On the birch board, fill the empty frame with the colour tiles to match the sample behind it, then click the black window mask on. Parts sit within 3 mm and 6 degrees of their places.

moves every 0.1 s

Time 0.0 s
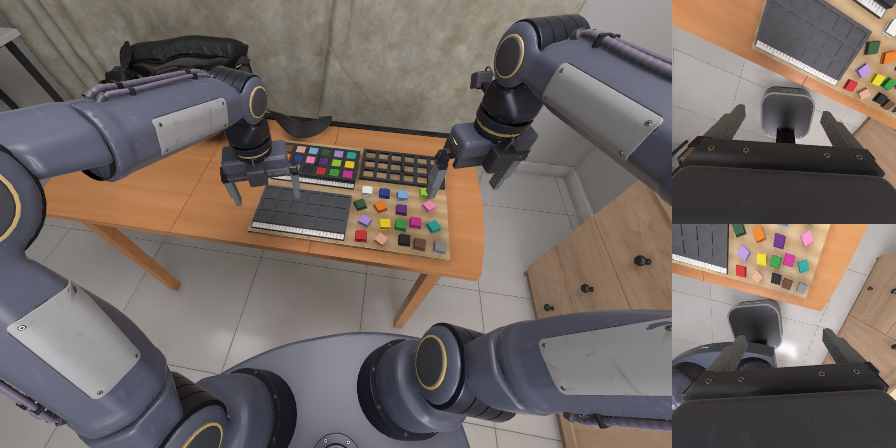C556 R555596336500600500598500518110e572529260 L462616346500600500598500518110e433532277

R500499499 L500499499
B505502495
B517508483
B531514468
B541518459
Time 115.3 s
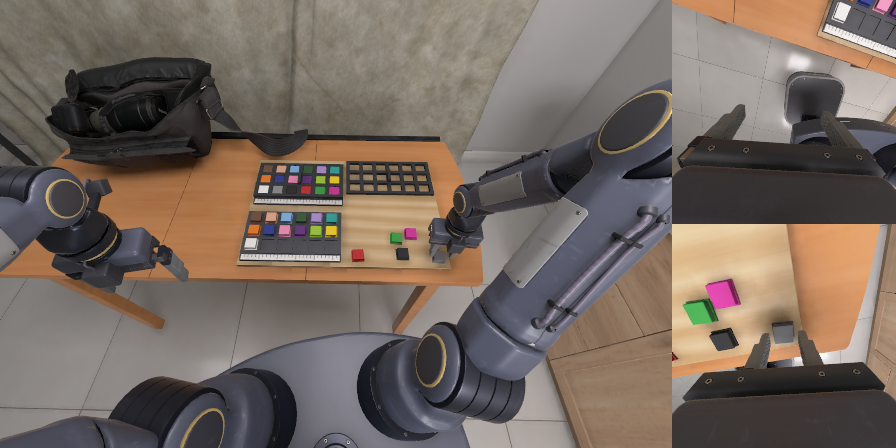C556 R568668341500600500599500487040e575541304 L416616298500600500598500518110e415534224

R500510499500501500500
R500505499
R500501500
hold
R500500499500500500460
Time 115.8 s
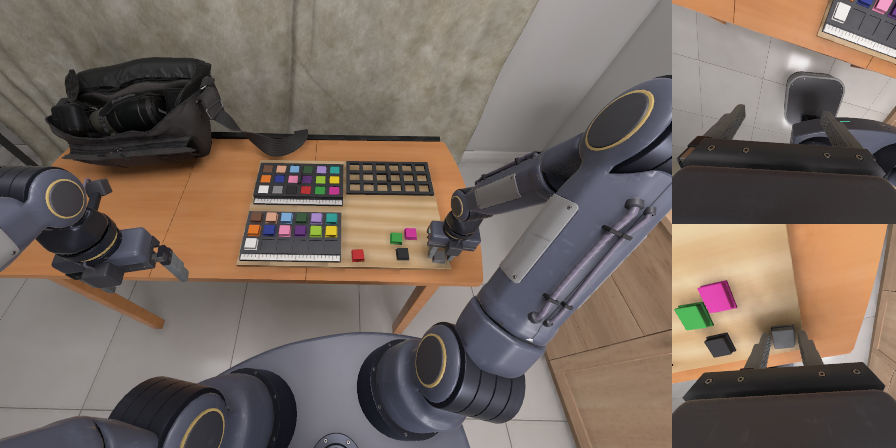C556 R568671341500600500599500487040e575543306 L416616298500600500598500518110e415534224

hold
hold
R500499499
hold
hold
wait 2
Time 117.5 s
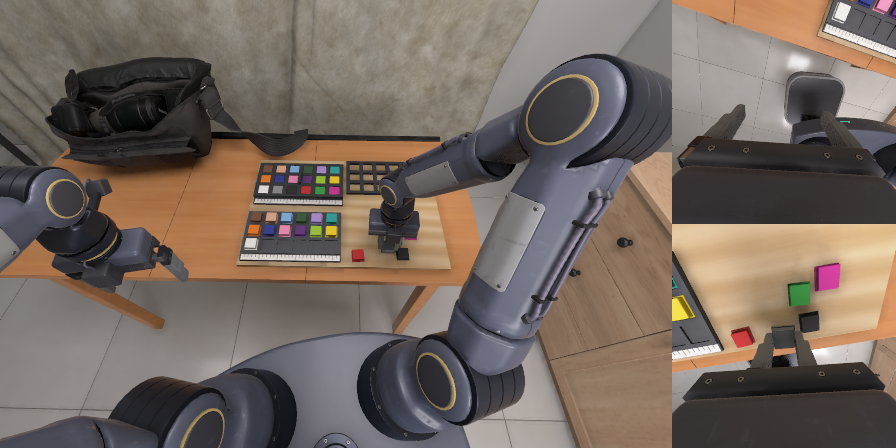C556 R529662343503600497600496491029e558539309 L416616298500600500598500518110e415534224

R446499503499498500500
R446499502e471509517
R446499502499498500500e470510516
R447500503499498500500e468511514
R447500503499498499500e465512512
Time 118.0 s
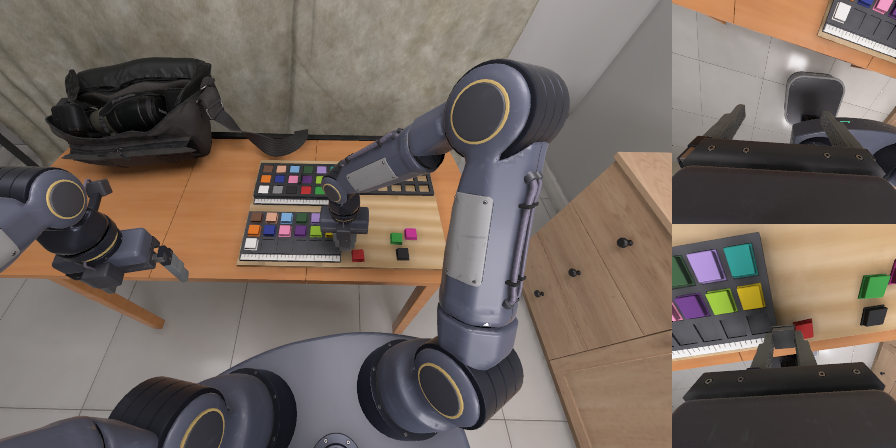C556 R501662345505600495600495494029e542543317 L416616298500600500598500518110e415533223

R446499503499498499500
R446499503499498499500
R446500503499498500500
R446500503499498500500
R447500503
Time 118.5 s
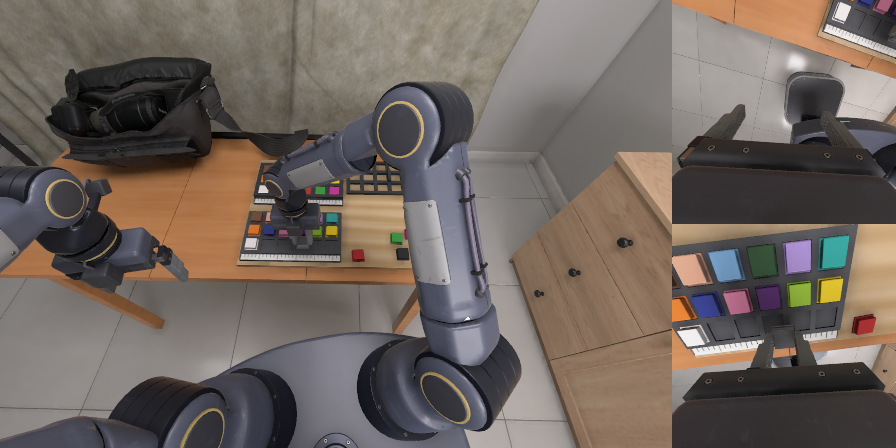C556 R473662346506600493600493498029e523551321 L416616298500600500598500518110e416534223

R446500503499498500500
R449501503499498499500
R456504503
R468507502
R484505501
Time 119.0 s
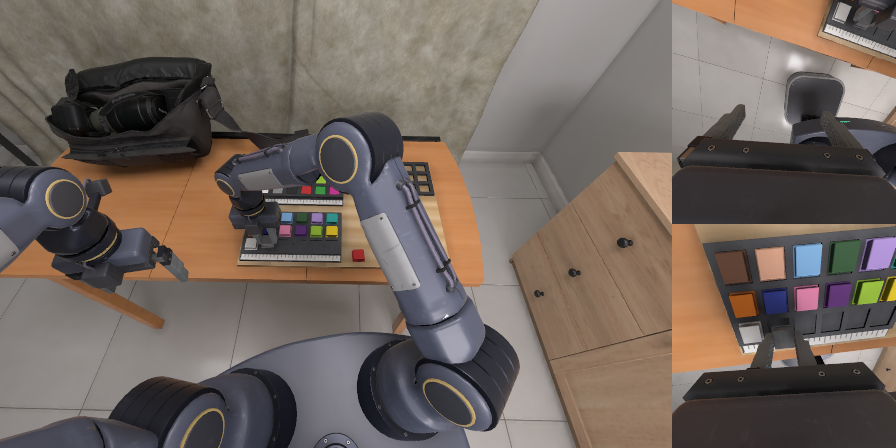C556 R451664347508599492600492500029e506562323 L417616298500600500598500518110e416534223

hold
hold
hold
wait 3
R502499500
hold
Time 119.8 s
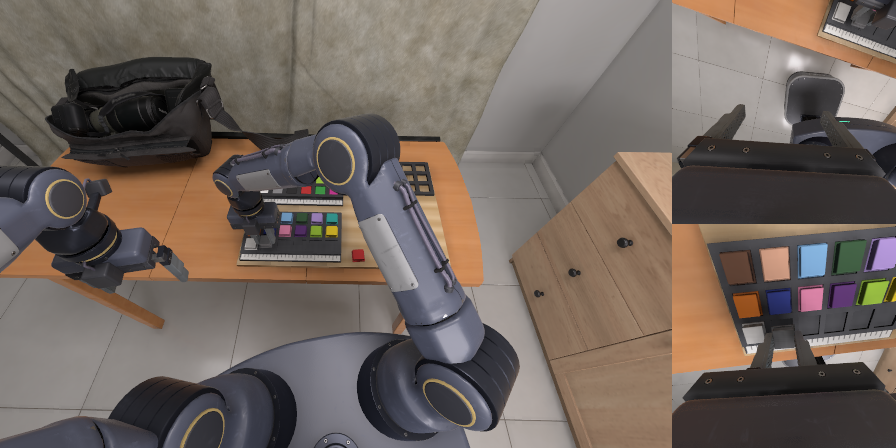C556 R451664348508599493600492500029e505563323 L417616298500600500598500518110e416534223

hold
hold
R502506499
R502512500
R500511501501500501500
R498505502502500502500
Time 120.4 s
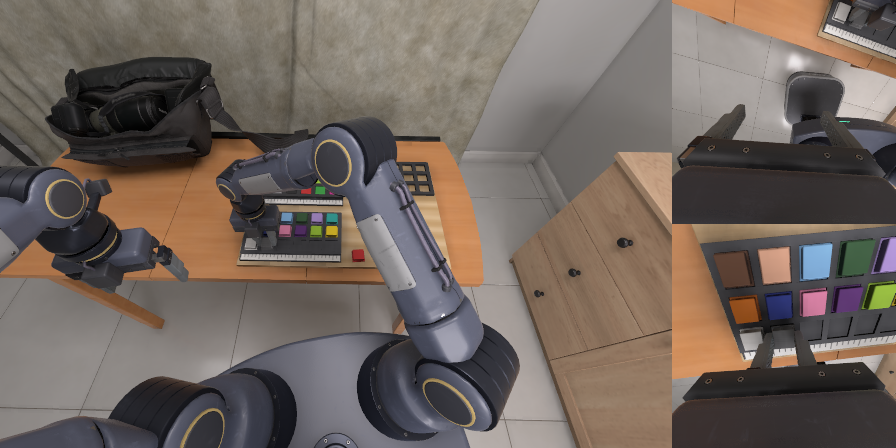C556 R451668348507600493600493500029e504565323 L417616298500600500598500518110e416534223

R500502501504500505500
R502502499507500507500
R502502499
R501500499502500502500
hold
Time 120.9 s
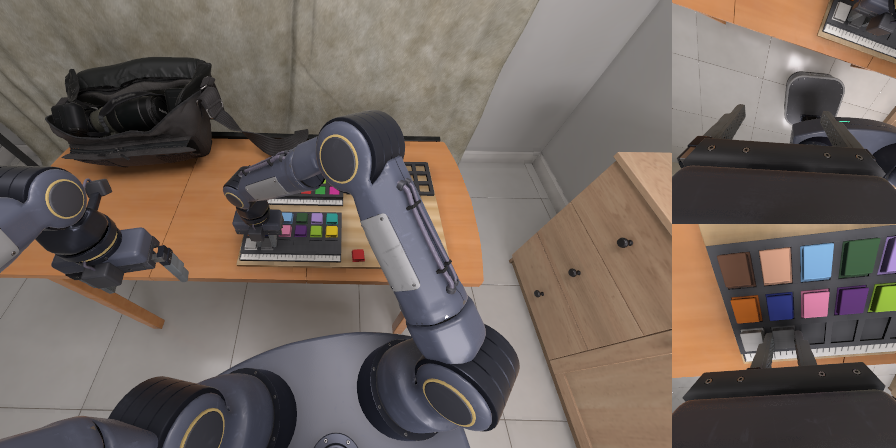C556 R451669348500600500600500499029e506562322 L417616298500600500598500518110e416534223

hold
R501499499500500500510
R501499499500500500506
hold
hold
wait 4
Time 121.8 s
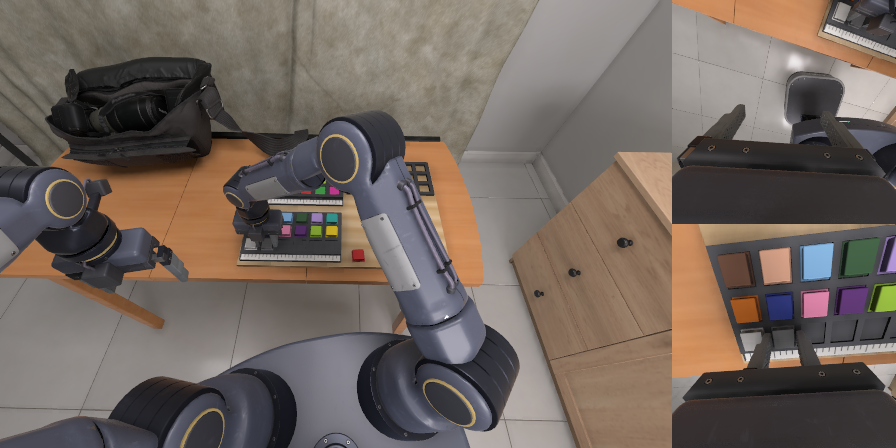C556 R451669348500600500600500499035e506561322 L417616298500600500598500518110e416534223

R503491500
R507483499501500500505e511490499
R524482498e523483499
R542488496500500500500e531479498
R553493496
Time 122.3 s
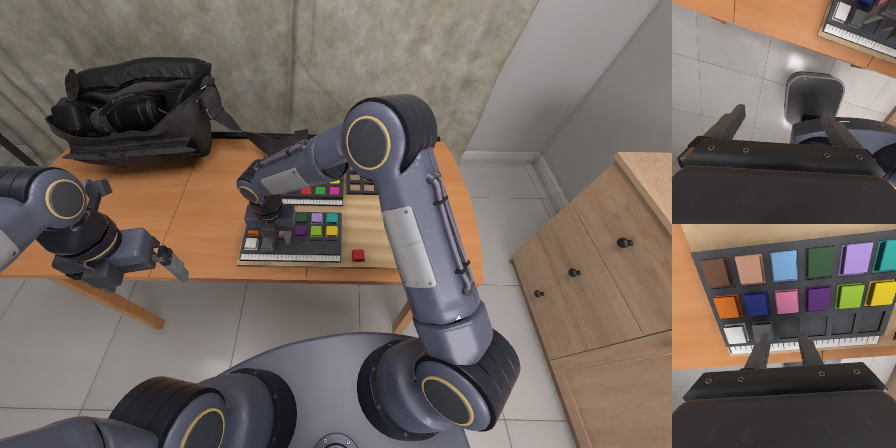C556 R462663347500600500600500499040e515555321 L417616298500600500598500518110e416534223

R555497496
R553499496
R554499496
R553499496
R554500496500499500500
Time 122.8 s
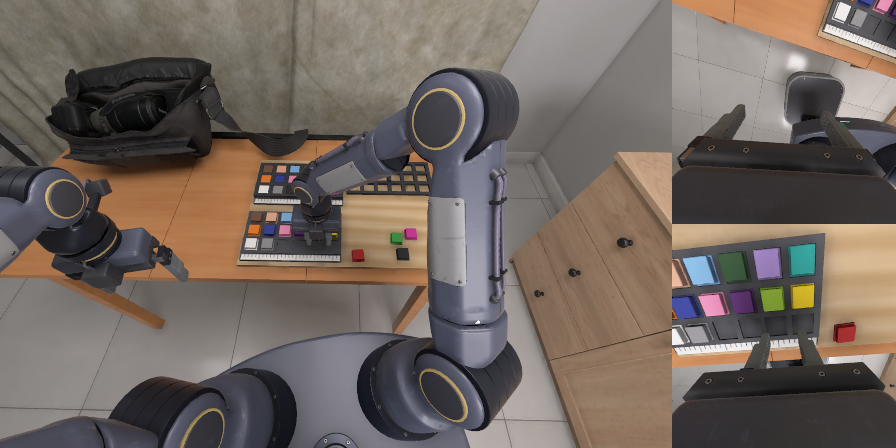C556 R489663346500600500600500500040e532546319 L416616298500600500598500518110e416534223

R555500495
R554499495
R554499495
R553499496
R555500496
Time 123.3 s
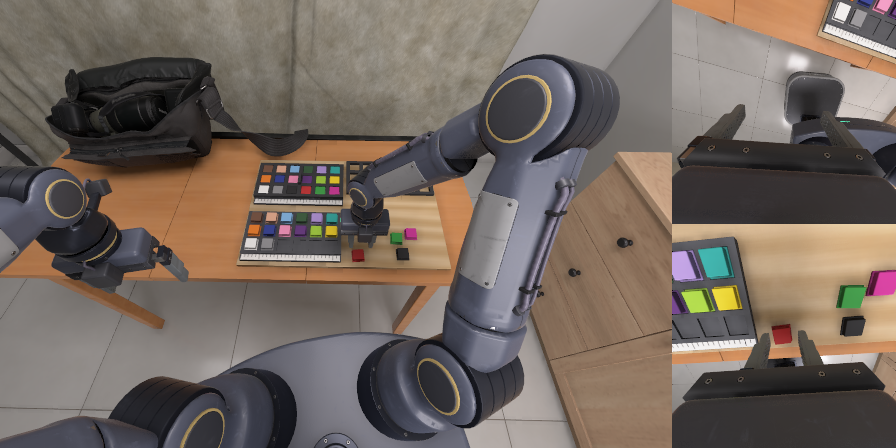C556 R517663344499600500600501500040e550541314 L416616298500600500598500518110e415534223

R554500496
R553501495500500499500
R551503496
R542507496
R530509497
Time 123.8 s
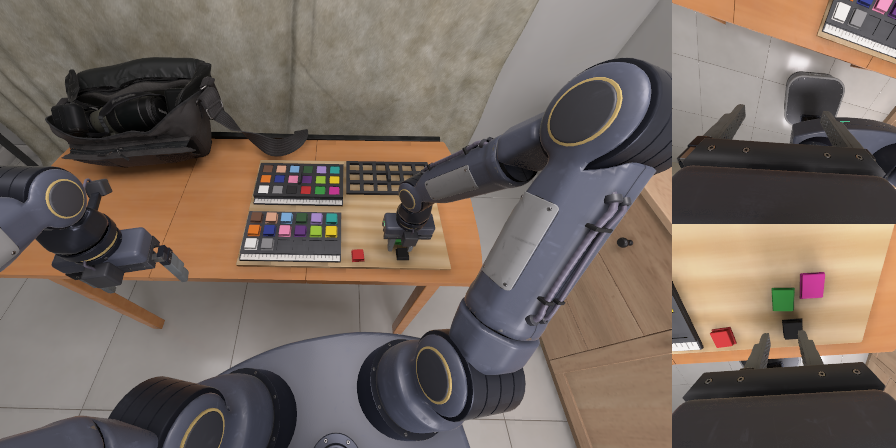C556 R541665343500600500600500500040e564540308 L416616298500600500598500518110e415533224

R516507498
hold
hold
hold
hold
hold
